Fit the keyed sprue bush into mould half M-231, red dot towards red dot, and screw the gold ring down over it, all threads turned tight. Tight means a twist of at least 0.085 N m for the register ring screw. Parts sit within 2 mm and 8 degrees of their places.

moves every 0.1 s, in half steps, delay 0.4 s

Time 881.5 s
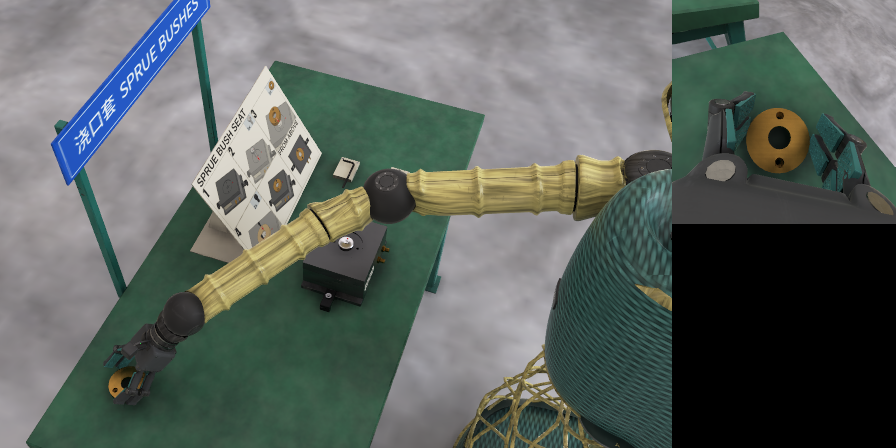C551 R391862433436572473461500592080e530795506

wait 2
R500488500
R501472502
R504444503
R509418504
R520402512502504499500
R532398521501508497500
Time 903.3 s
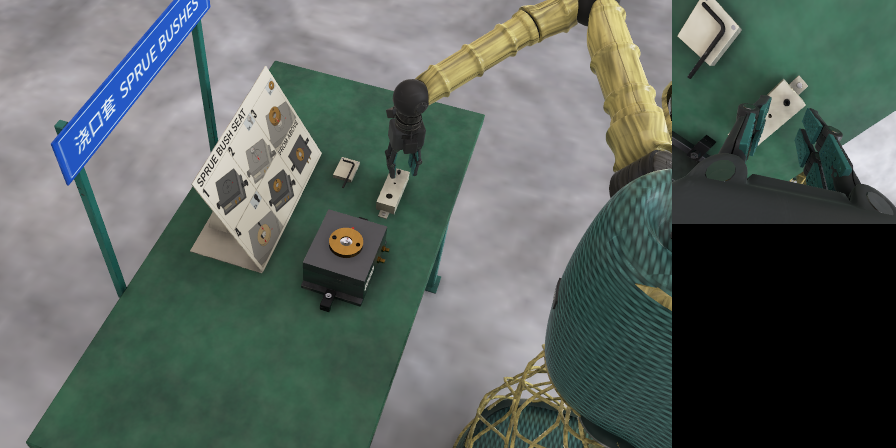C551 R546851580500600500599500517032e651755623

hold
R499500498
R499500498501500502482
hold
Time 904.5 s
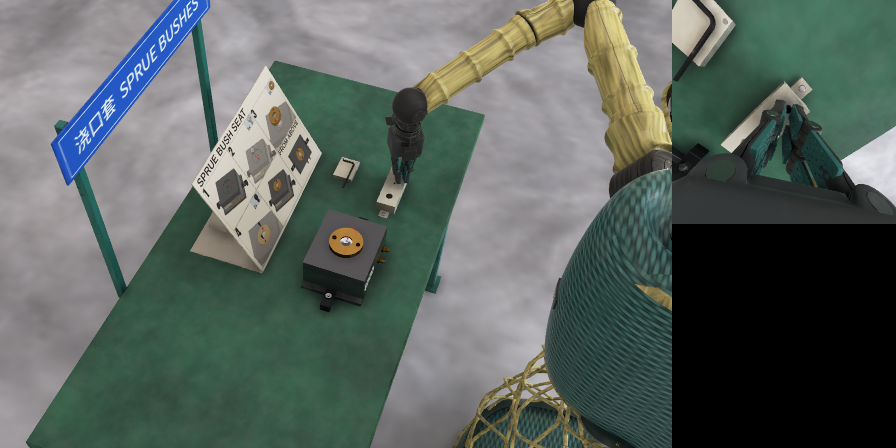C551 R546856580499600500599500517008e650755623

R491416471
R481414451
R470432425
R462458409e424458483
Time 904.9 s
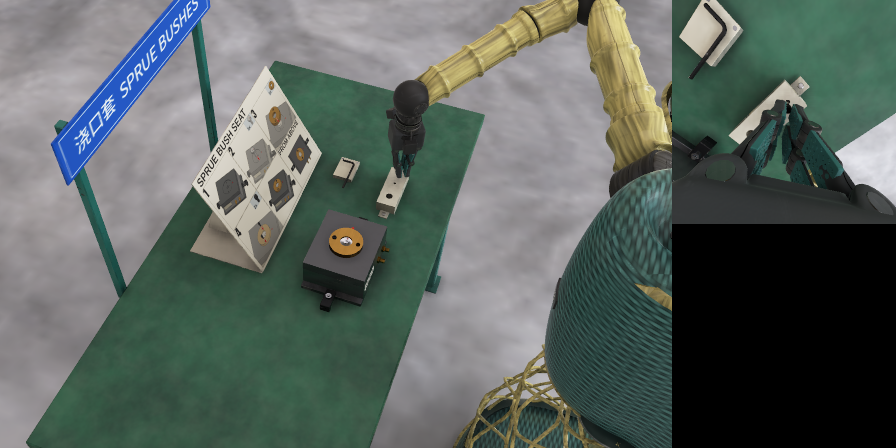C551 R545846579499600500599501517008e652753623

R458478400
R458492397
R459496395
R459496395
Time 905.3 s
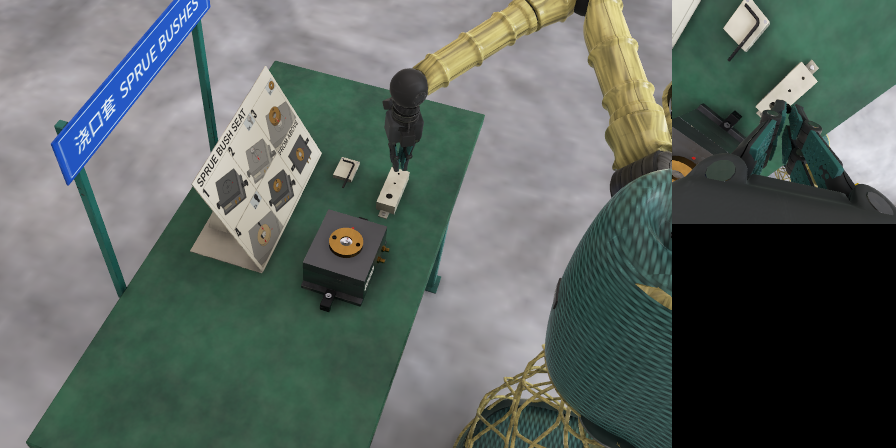C551 R539831564499600501599500517008e642744620

R458498393e401474459
R457500396
R457498396
R458500397
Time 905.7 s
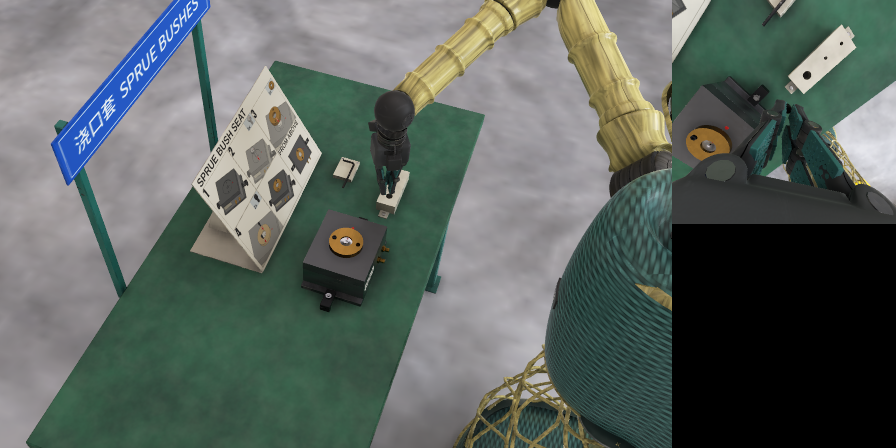C551 R531830545500600501599500517008e625737615

R463506406
R468516422e430502457
R481524453e454514475
R492526482e480512493
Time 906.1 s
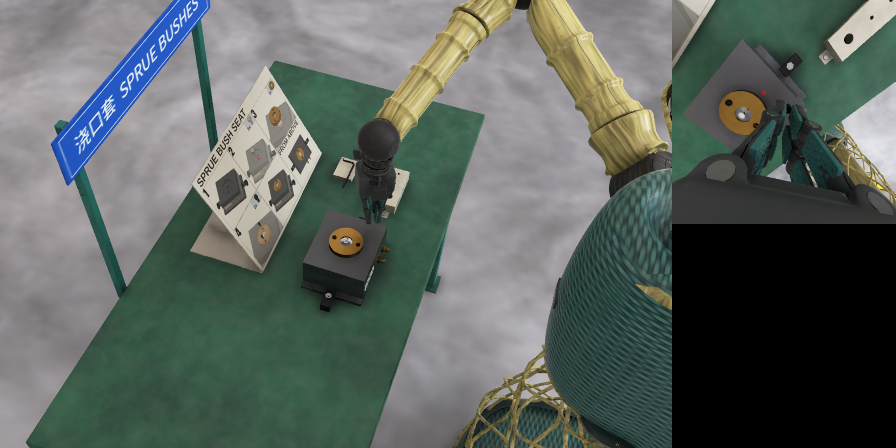C551 R522829522500600501599500517008e603730604

R498516497
R502506499498500501500
hold
R500500500
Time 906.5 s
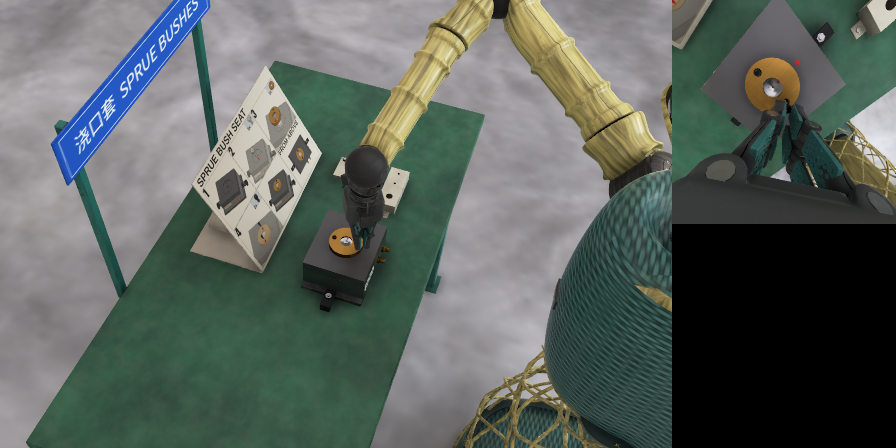C551 R517833508500600501599500517008e588729594

hold
hold
hold
hold
hold
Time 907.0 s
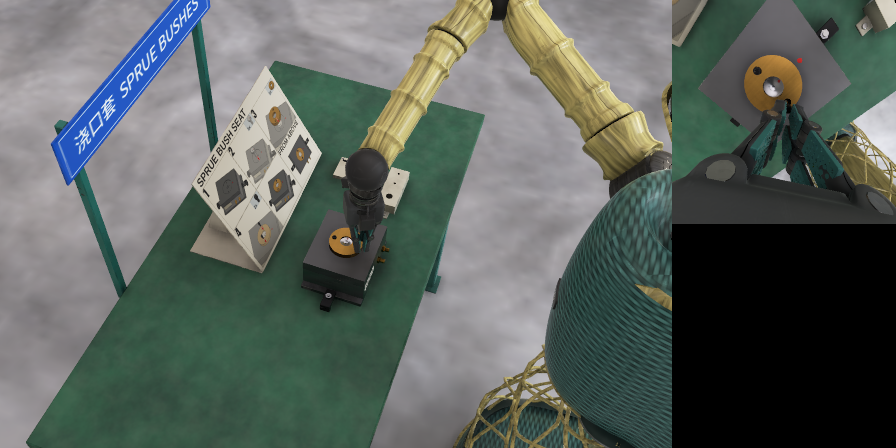C551 R517835508499600500599501517008e587730594

R500508500
R499514498
R499516498
R500514500
R502514499
R502512499
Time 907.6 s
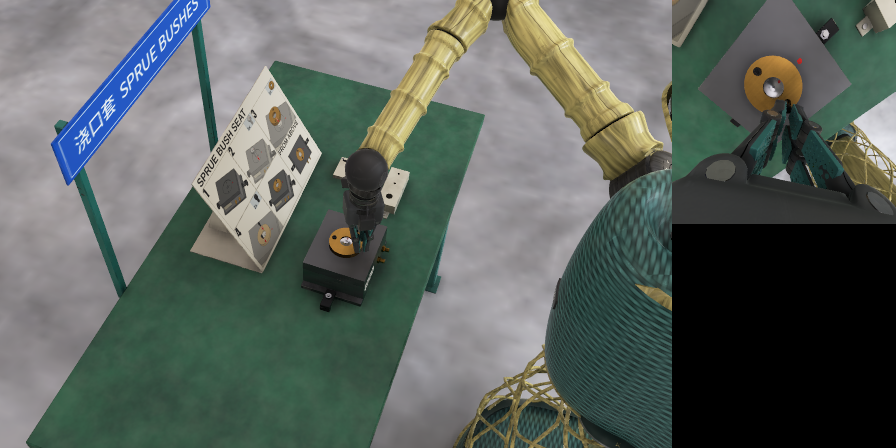C551 R517836508499600500599501517008e586731594

R499510498
R499510498
R500508500
hold
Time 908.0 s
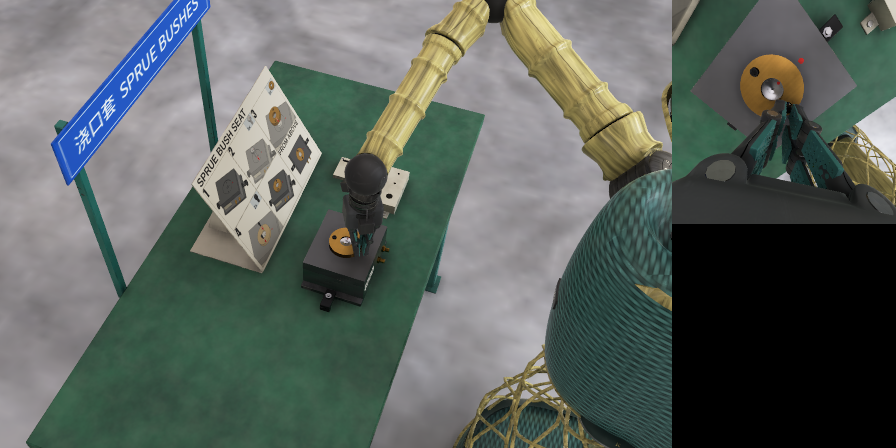C551 R517839508499600500599501517008e585732594

hold
R500502500499500498516
hold
hold
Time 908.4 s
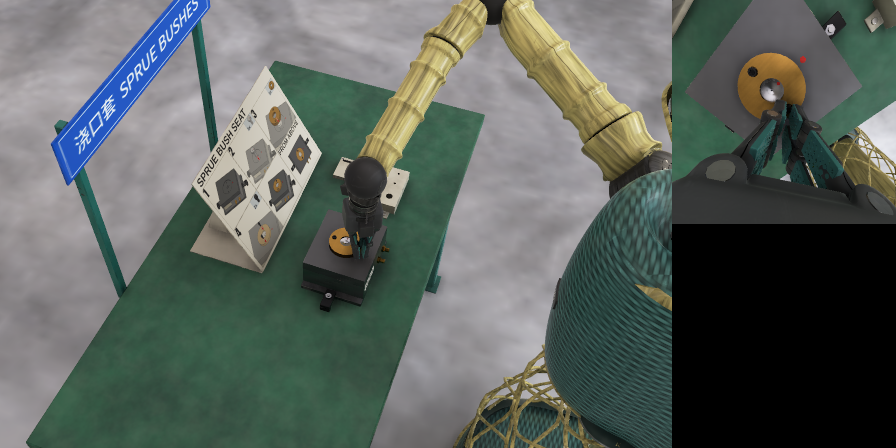C551 R516841508499600500599501517008e585733594

hold
hold
hold
Re498488492
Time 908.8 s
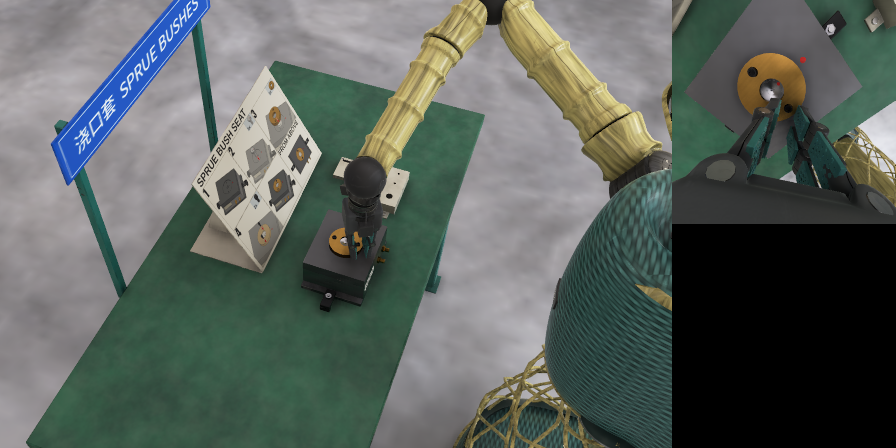C551 R516841508500600499599501517024e585733594

R502502499e494460478
Re492442465
Re491436459
Re491434455
Re490436453
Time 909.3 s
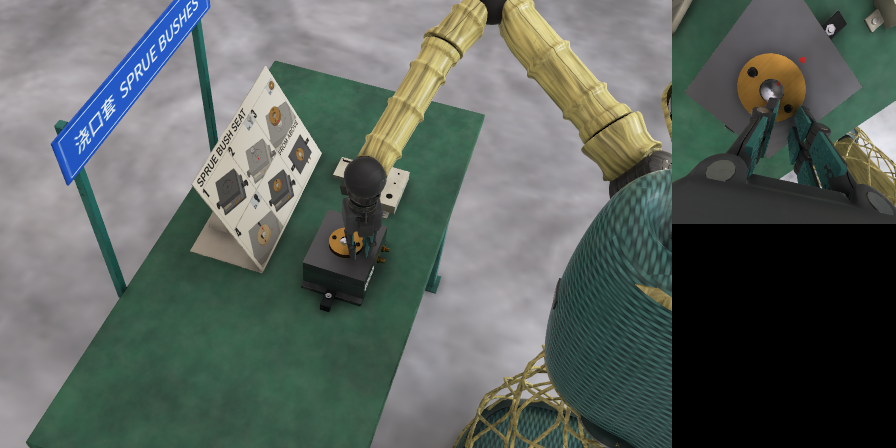C551 R516841508500600499599500517024e584729592

Re490440450
Re489442449
Re489444444
R500502500e492458457
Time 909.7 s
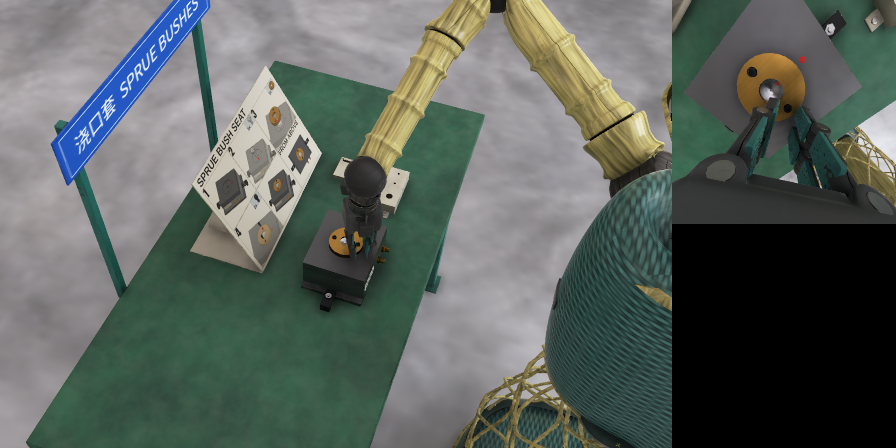C551 R517841508500600499599501517024e583718585

hold
hold
R500490500
R501478502
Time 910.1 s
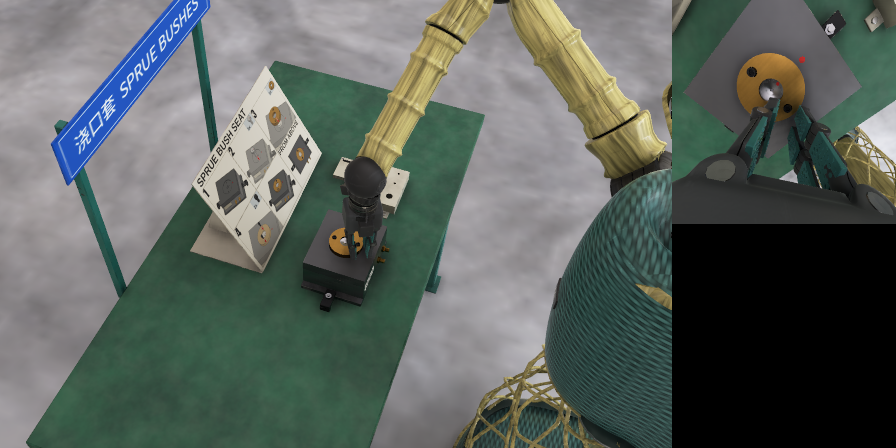C551 R516841508500600499598501517024e581704572

R500458512503500505500
R498448524505498513503
R498460545508496523500
R499482563512494530504
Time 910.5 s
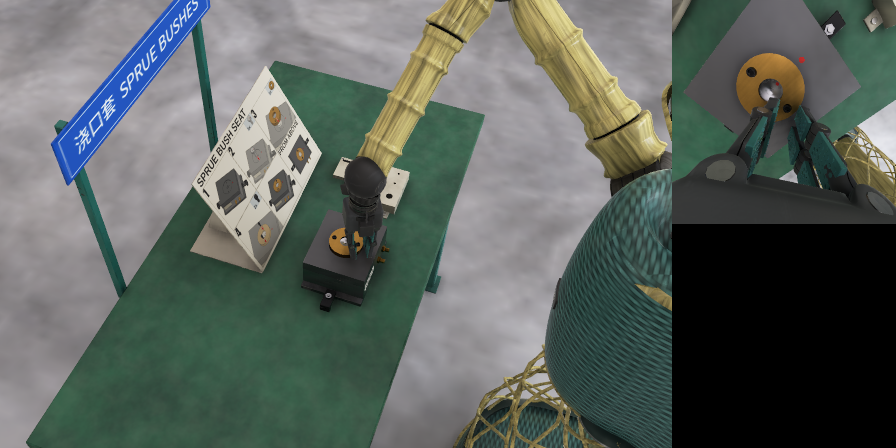C551 R517839508500600499599500517024e582702572

R497494568513494532500
R497496568514494533500e543472503
R499498572516492532500e543484515
R500498573518490531504e544502533
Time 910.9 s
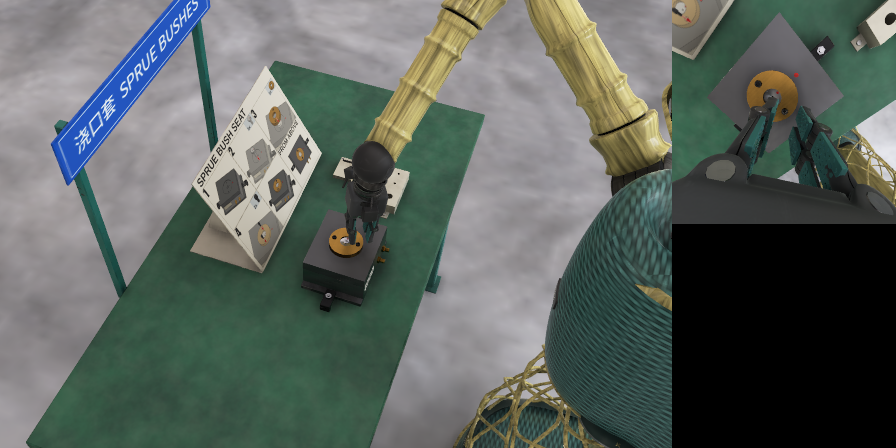C551 R516831514490599503598509519027e590696574

R497498577520488532500e548522553
R498498582522484531500e555540570
R497498584526478529500e561548576
R497498589529476527505e564552574
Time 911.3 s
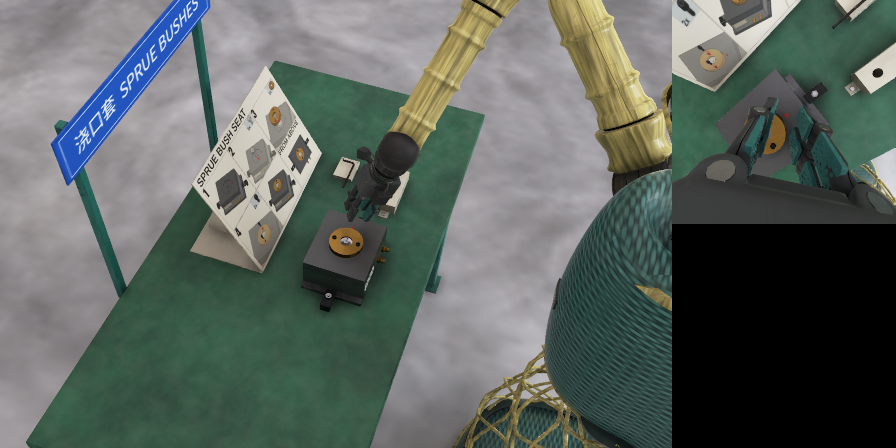C551 R516830531463592513591532527031e603690578

R497498593534474524500e565552567
R497496596538472522500e566550559
R499496599542470518500e562540550
R499500604545468511505e558532538
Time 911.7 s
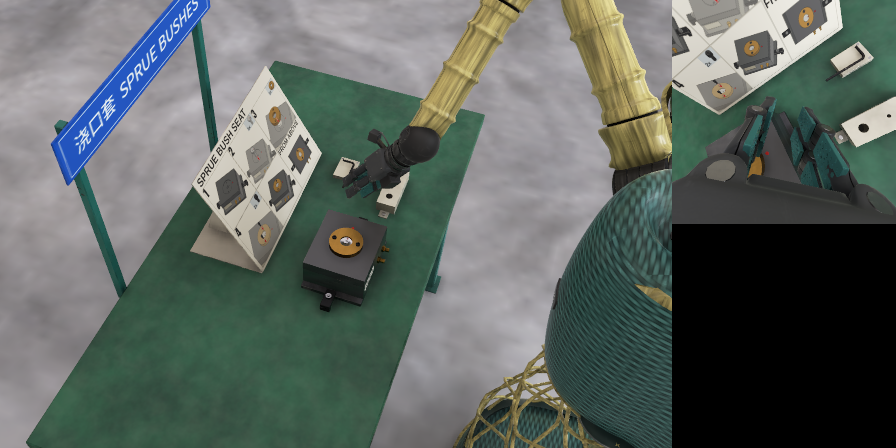C551 R515830547445581520579544543032e612697589

R500506606550466507500e545524527
R500516601551468501500
R499540588546474500500
R498566570537480500500
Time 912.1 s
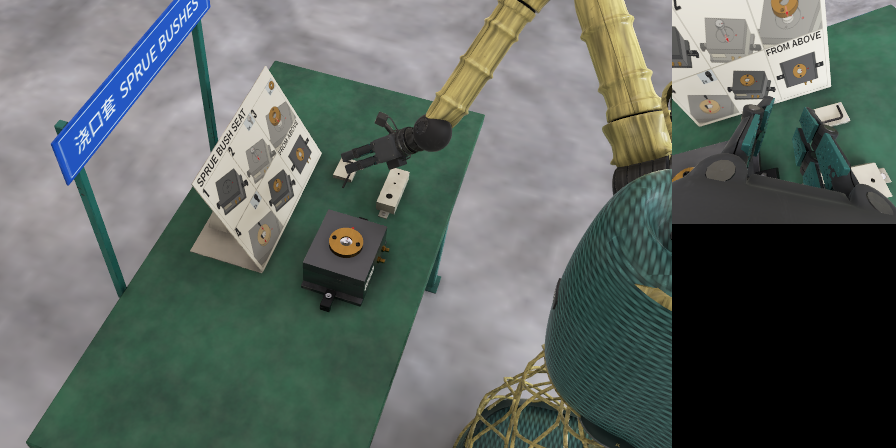C551 R515829568428565526560539570037e626706601

R499578547523486501500e483566528
R500576525512494500500e476560523
R501556506504498500500
R502532499
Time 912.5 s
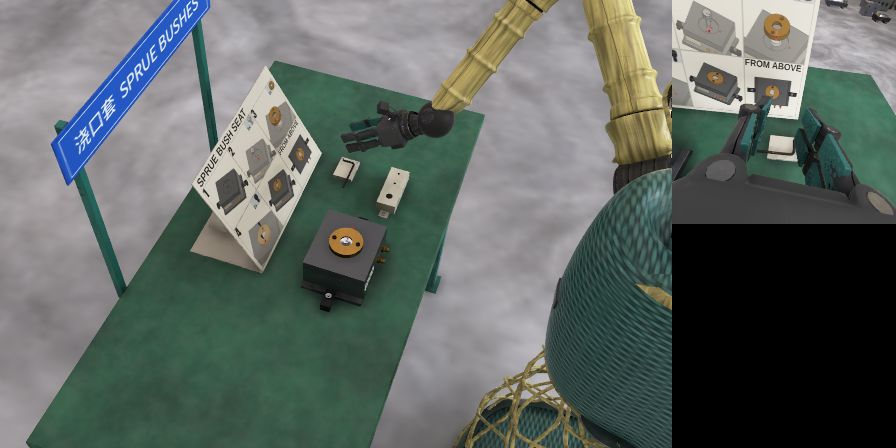C551 R515836591420552529538508592042e632716609

R503514498
hold
hold
hold
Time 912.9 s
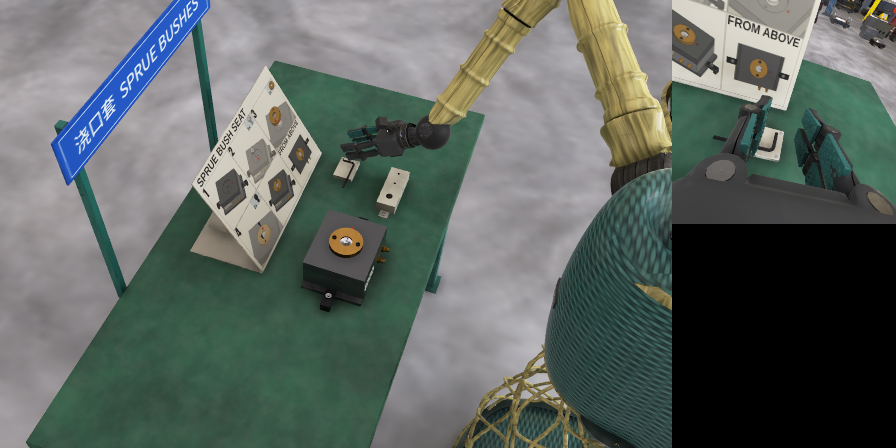C551 R515849597419550529534500594042e629725612

R499500498
R499500498
hold
hold
hold
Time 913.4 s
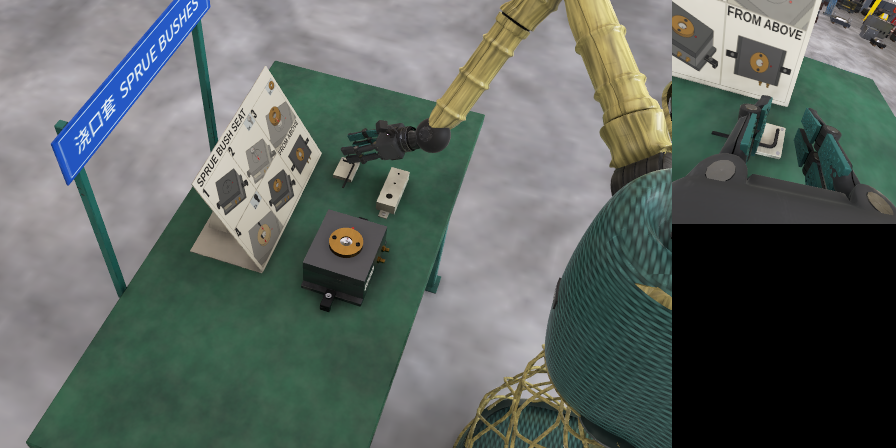C551 R515851596419550529534500594042e629727612

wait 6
R496510500502500499481
R490522503502500499471
R491530505
R495530503501502502500
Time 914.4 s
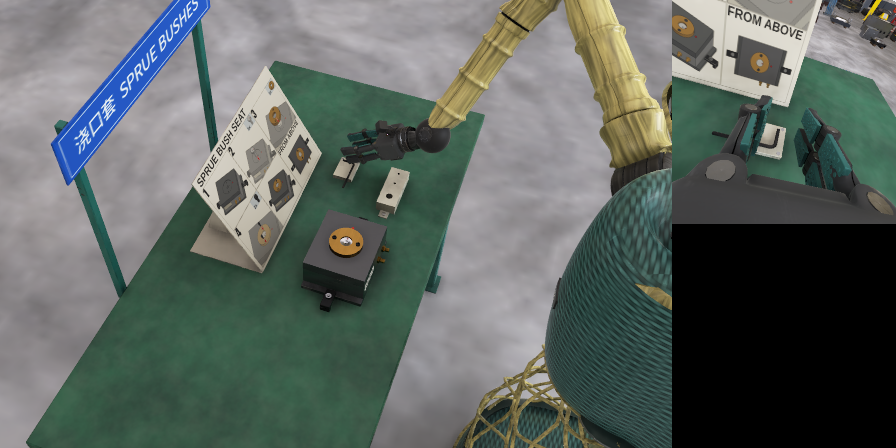C551 R515851596419550529534500594042e629727612

R498522501
R500512500
R500506500
hold
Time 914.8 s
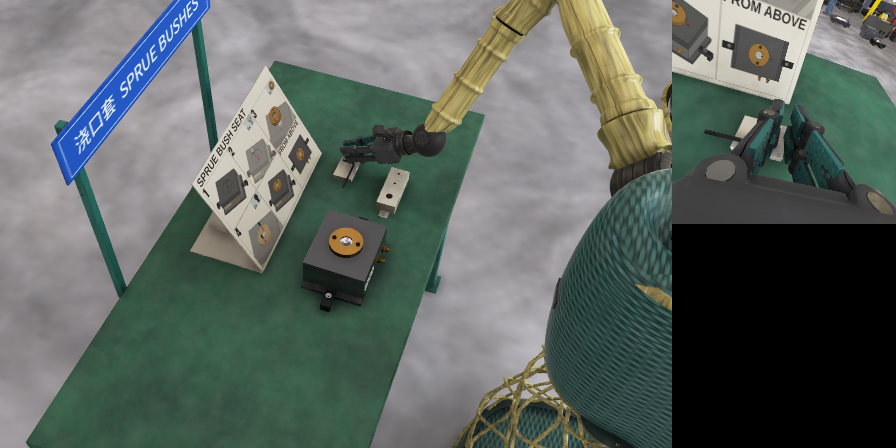C551 R513857597419550530534499594013e625732613

hold
R499502498499500498487
Re496496497
R500502500500500500500
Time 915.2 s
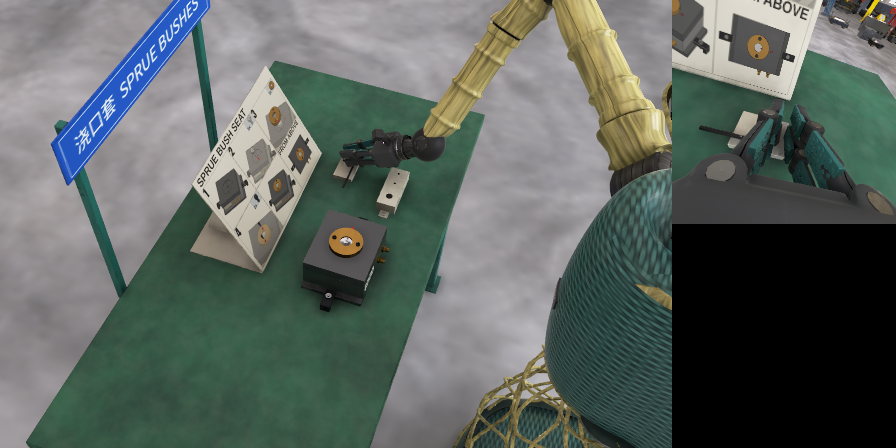C551 R513859597419549531535499594013e624734614

hold
hold
hold
R502490499
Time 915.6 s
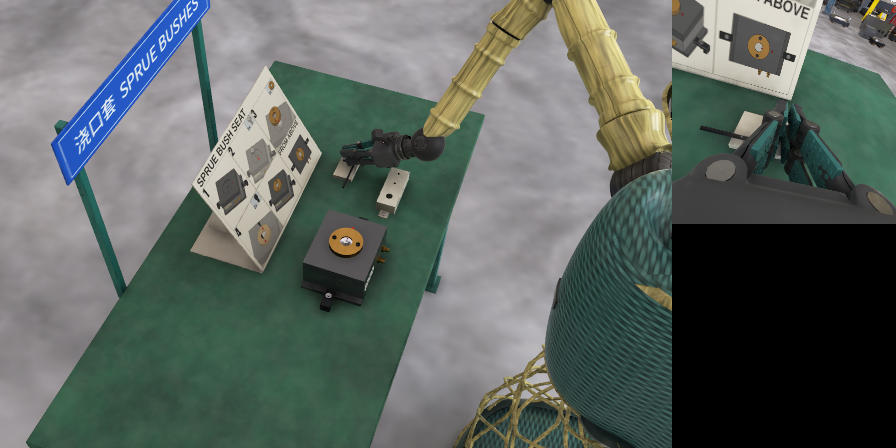C551 R513859597419550530535500594004e624734614

R502476499e505476493
R499452498502498499500
R499434494506496494500
R498418485517488486500e491396452
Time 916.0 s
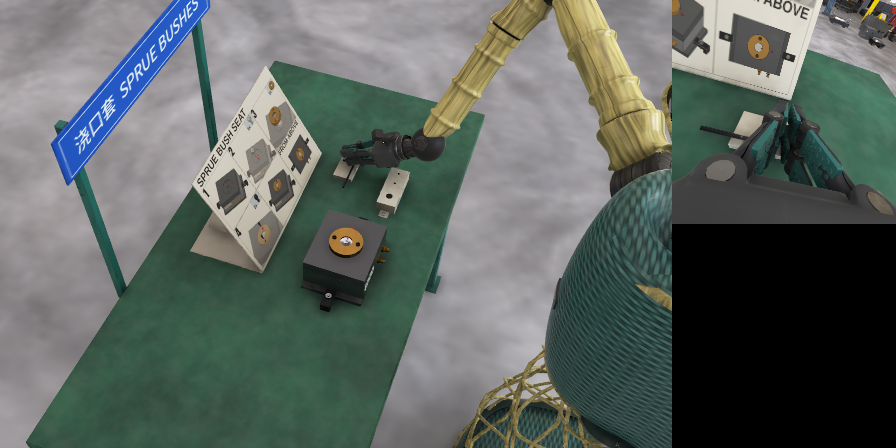C551 R513858597419550530535500594004e625733614

R494410478528476477500e473366423
R493420472541468470500e474376421
R493440467545460466500e477402426
R493462467546456463500e456408414
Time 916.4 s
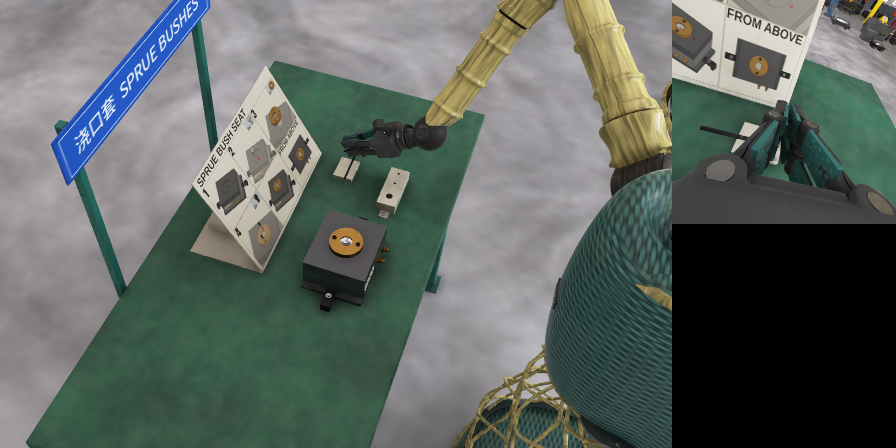C551 R513845596419552529530493595004e626719608

R494474469544454464500e439410399
R491482464543452467500e431420394
R491486464543450467500e428430389
R493492467543446467500e430444392
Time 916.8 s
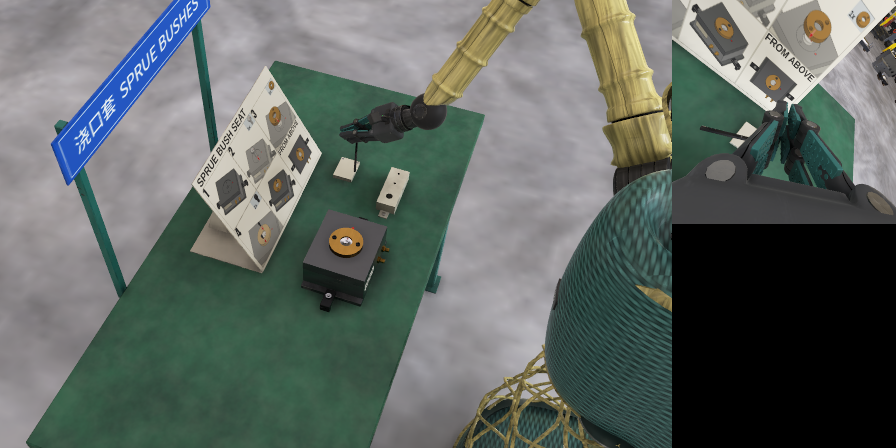C551 R512832590425562525497460591004e620696591

R493496467541444468500
R493500467537442468500
R493500467535442469500
R493500467533440472500
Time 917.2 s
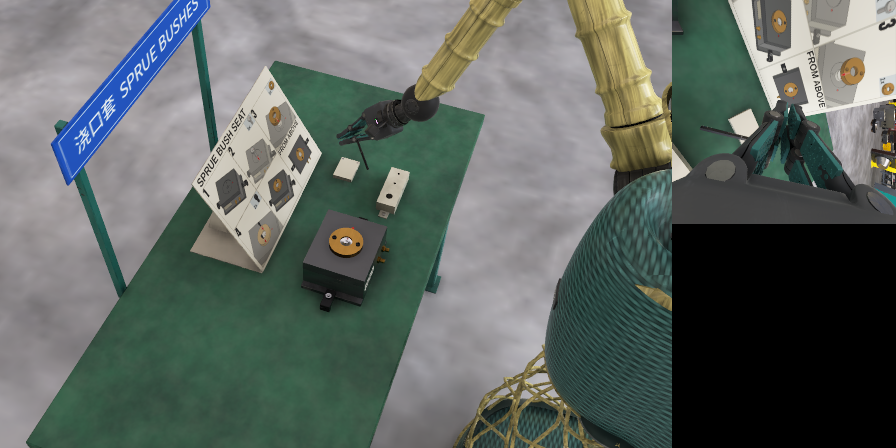C551 R510829582434572519453440564004e606681569

R492500465531438473500
R493500467529436474500
R495500466527434475500
R495500466526434476500
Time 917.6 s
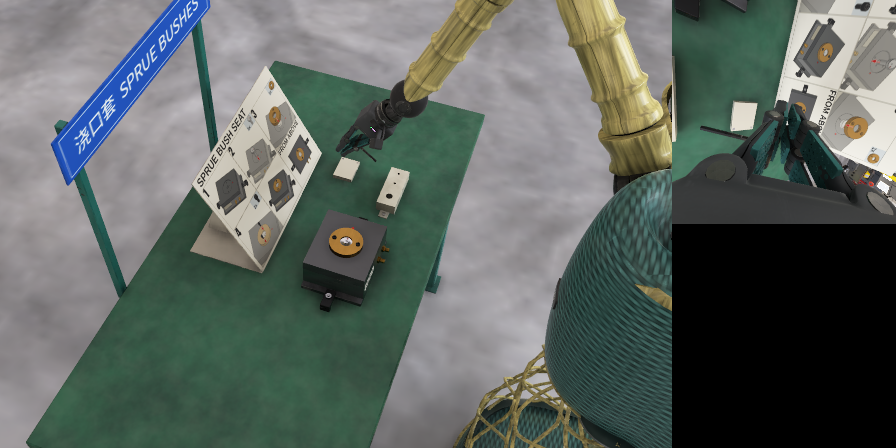C551 R509829575444582513420442518004e597676554

R493500467524434477500
R493500467520432479500
R492500465519430480500e523524561
R493498467515430482500
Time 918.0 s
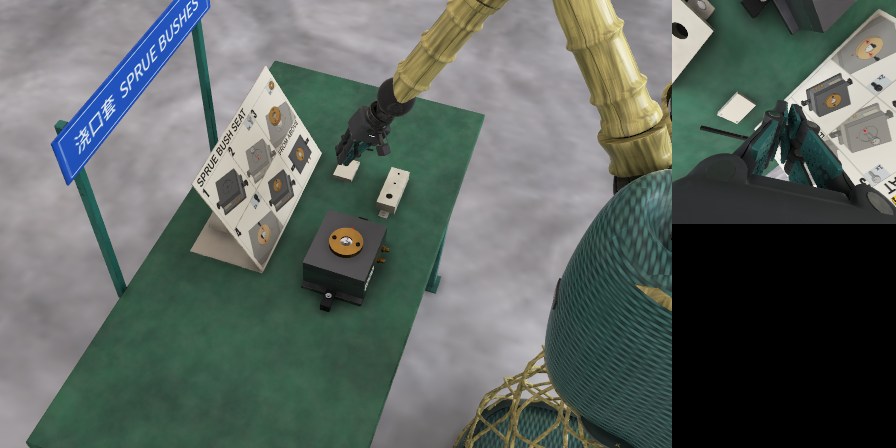C551 R507829568455589507415460465004e595675551

R491498468514428485500
R492498465513428486500
R492500465508428486500
R492500465507426487500
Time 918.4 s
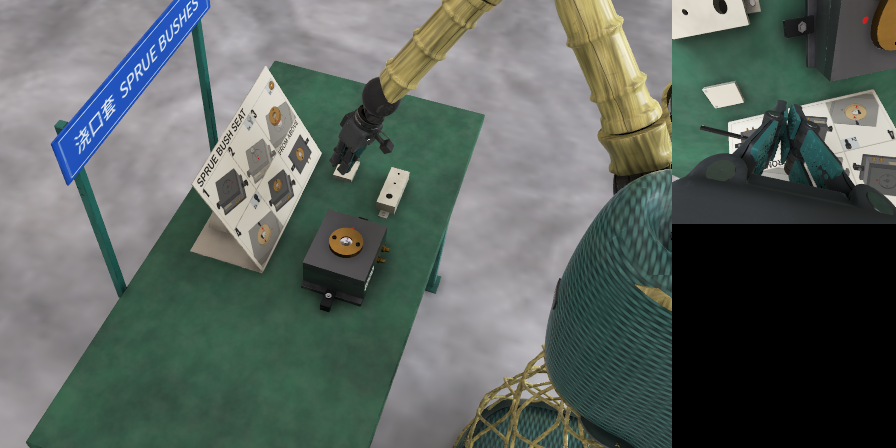C551 R506829561468595500441480422004e599680562

R493500467503426489500e508566571
R492500465501426490500e501568564
R492500465500426491500
R494500464496426493500
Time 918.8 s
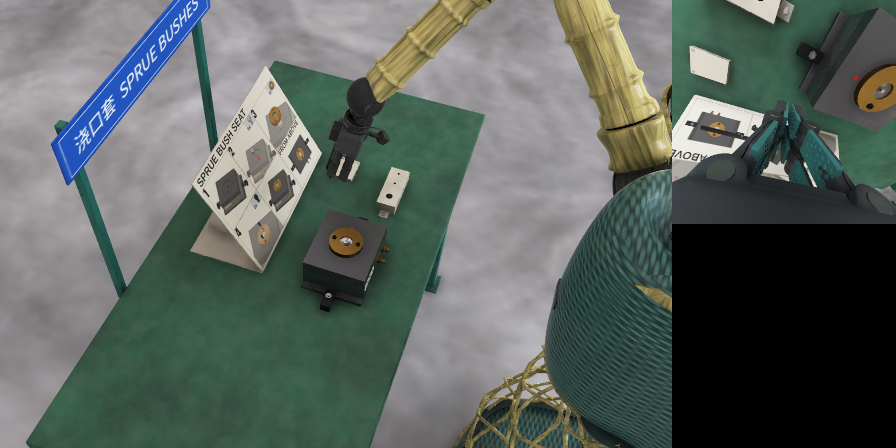C551 R504829554478597494483490402004e602687574

R492500465494426494500
R493500467494426497500
R492500465492424498500e478556522
R494500464489426497500e475558521
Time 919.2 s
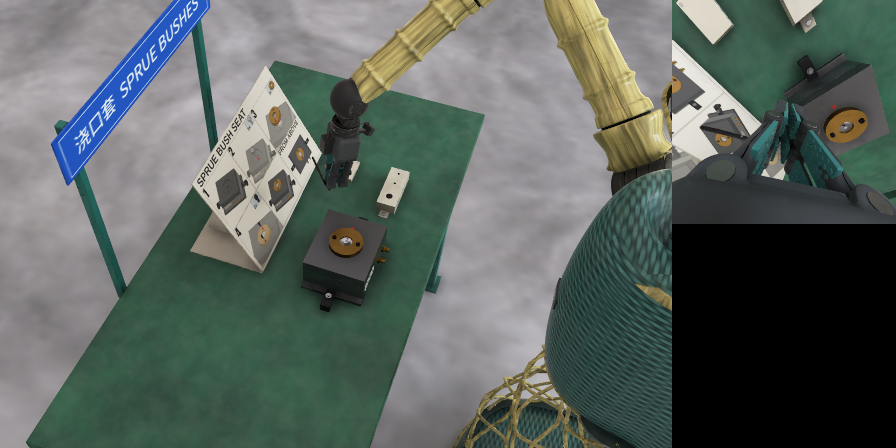C551 R502829546492599485544490411004e601704588

R494500464486426499500
R492500465482426501500
R493500467480428502500
R495500466479428503500
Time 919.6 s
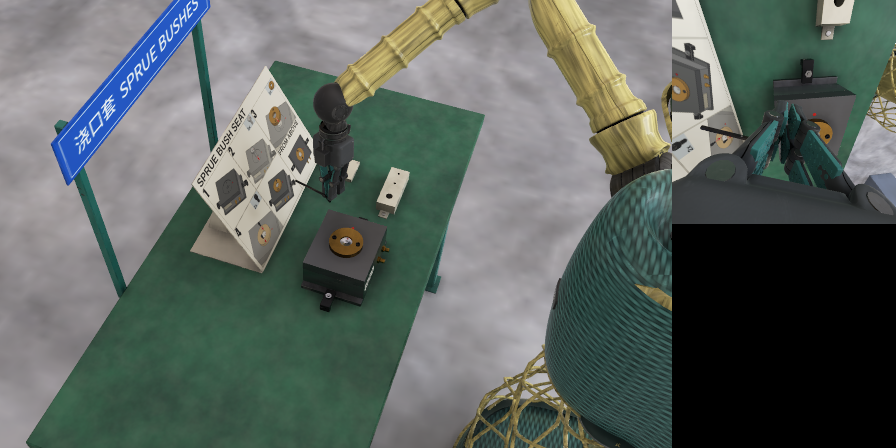C551 R501829539506598479585484449004e596716593

R494500464477430504500e471554505
R492502465473430506500e470558503
R493506467472432507500e468558500
R494516469472436507500
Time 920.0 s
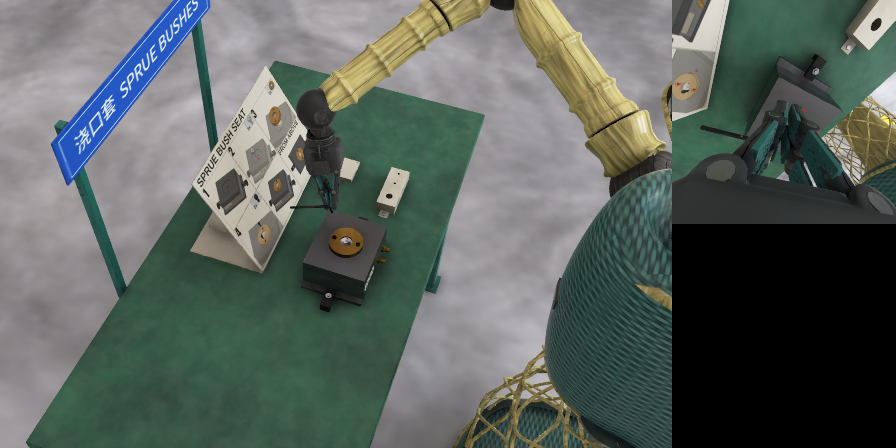C551 R500829532518594472598482504004e589726594

R493528472474444508500
R495532480482464505500
R499526489490484503500
R501514497
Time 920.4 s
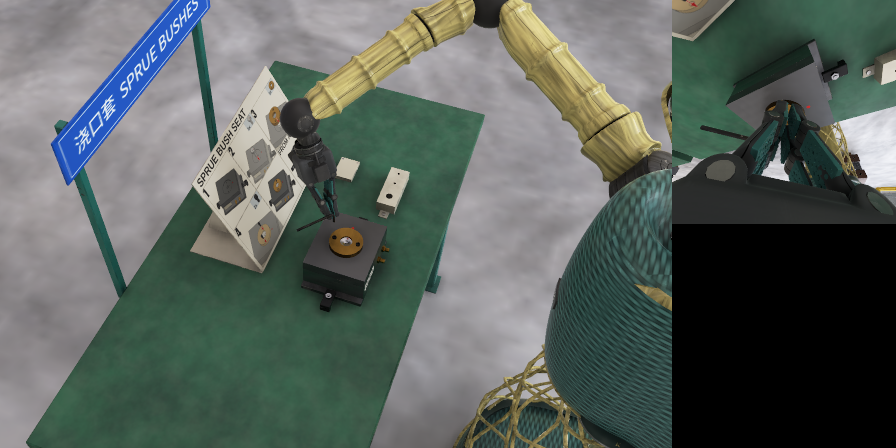C551 R498830525530589466583493555004e582738594

hold
hold
hold
hold
